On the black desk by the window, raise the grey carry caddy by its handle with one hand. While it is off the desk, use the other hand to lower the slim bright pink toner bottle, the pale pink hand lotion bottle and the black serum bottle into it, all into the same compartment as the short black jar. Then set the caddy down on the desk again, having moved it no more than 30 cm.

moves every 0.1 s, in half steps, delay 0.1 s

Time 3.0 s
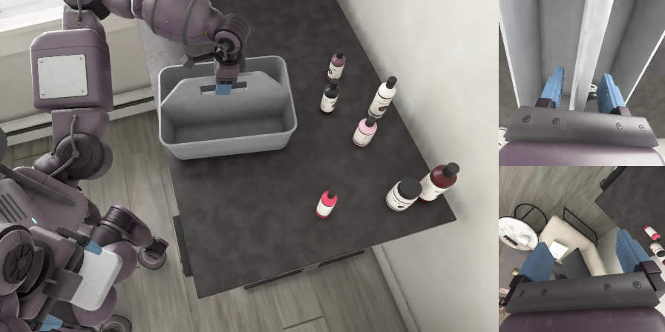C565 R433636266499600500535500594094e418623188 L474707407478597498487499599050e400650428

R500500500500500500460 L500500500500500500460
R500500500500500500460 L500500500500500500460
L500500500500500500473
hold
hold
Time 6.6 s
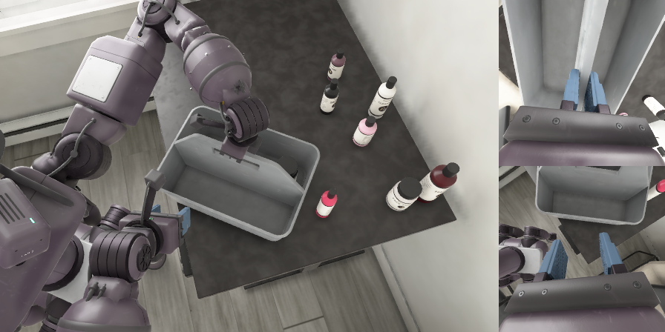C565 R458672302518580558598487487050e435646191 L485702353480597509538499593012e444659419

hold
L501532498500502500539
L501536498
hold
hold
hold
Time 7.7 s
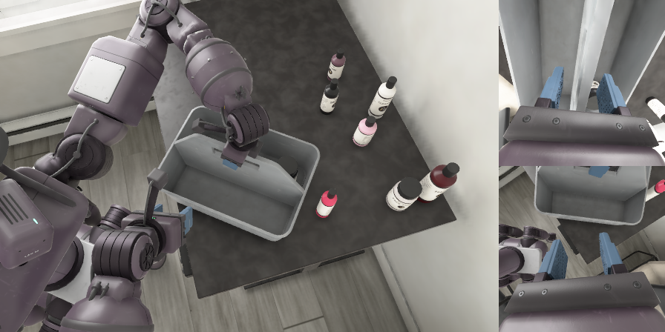C565 R459672302518580558598487487050e435645191 L485707352480597509539499592051e444659419

hold
hold
hold
hold
L500502500
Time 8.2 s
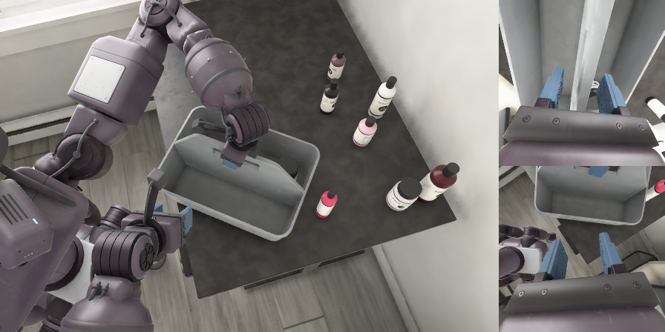C565 R459672302518580558598487487050e435645191 L485707352480598509539499592051e444659419

hold
L503504500
hold
hold
R498512513510508510500 L507476498498492499500
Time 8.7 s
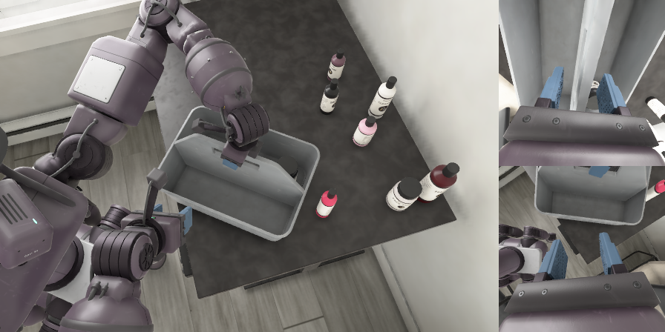C565 R459672302518580558598487487050e435645191 L485707352480598509538499592051e444659419

R496524525519514522500e511518506 L514452495498482496500
R497530533522516527500 L518442493498472493500
R497526533522516527500 L519448492496464492500
R499528534524516528500 L520452493496460492500
R502526534524516528500 L523454493496460492500
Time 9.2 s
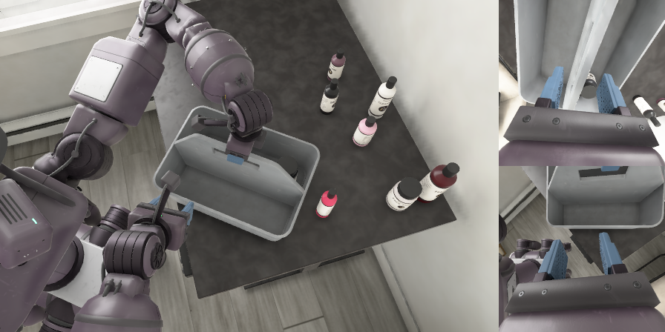C565 R458677308512574567597505476050e438650192 L488696351483598504521500598051e444658419

R505526534524516528500 L525454494496460492500
R503522535524516528500 L528454493493460492500
R505522536524518528500 L529456495492460494500
R509522534522518527500 L530458493492460494500
R512522534522516527500 L535460494494460495500
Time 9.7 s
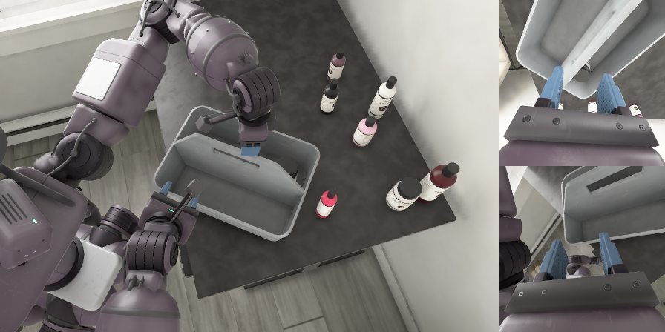C565 R459683317507561579588535466050e443659195 L494684350490599494485505599051e446658418

R513520532522516527500e512528514 L539462492492460497500
R515520534524516528500e512526517 L543466493490460497500
R515520534525516527500 L545470494490460497500
R516520532524516528500 L548476493491462498500
R520518530522516527500 L550480490491462498500
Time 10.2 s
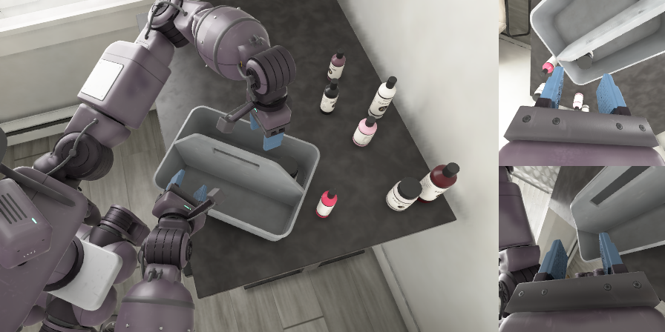C565 R462689327506543590569564465050e447668200 L506674348498599483449513585051e452659415

R523518530522518527500 L553486490488460499500
R521518529522518527500 L553492493487460500500e516502485
R523518525522516527500 L554502491489460502500e515500486
R526520525524516528500 L554510488489462502500
R527518523524516528500 L552518487486462502500
